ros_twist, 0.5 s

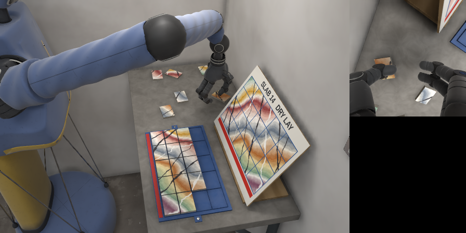R 810 -2 893, -1 0 -100, -86 -52 1, 49, tips 0 -37 159, 15 35 160, -15 35 160. Base. Camera 539 -1137 1810, 6 74 -66, 100 -10 -1

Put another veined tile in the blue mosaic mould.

twist: {linear: {x: 0.081, y: 0.112, z: -0.014}, angular: {x: 0.00, y: 0.00, z: 0.29}}
gripper: {position: 0.049}
thumb: {thumb_x: 0.000, thumb_y: 0.000, thumb_z: 0.000}
index: {index_x: 0.000, index_y: 0.000, index_z: 0.000}
middle: {middle_x: 0.000, middle_y: 0.000, middle_z: 0.000}
cmd_vel: {linear: {x: 0.000, y: 0.000}, angular: {z: 0.000}}
